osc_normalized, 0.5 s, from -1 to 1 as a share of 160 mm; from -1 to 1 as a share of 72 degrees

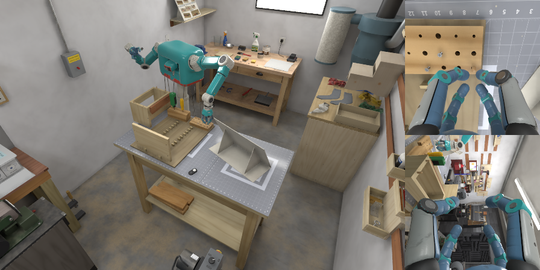R 302 -228 1383, 15 99 -1, 71 -10 69, 55, tips 0 -35 123, 34 0 123, 0 34 123, -34 0 123. L 218 604 1053, 1 0 -100, -88 47 -1, 19, tips 0 16 123, 16 0 123, 0 -16 123, -17 0 123. Base. Camera 1224 1671 2123, -52 -58 -63, -75 67 0

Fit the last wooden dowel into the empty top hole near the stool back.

[0.000, 0.000, 0.000, 0.000, 0.000, 0.000, 0.12, 0.000, 0.000, 0.000, 0.000, 0.000, 0.000, 0.000, 0.000, 0.000, 0.000, 0.000, 0.000, -0.006, 0.012, -0.230, 0.000, 0.000, 0.000, 0.70, 0.000, 0.000, 0.000, 0.000, 0.000, 0.000, 0.000, 0.000, 0.000, 0.000, 0.000, 0.000, 0.000, 0.000, 0.000]
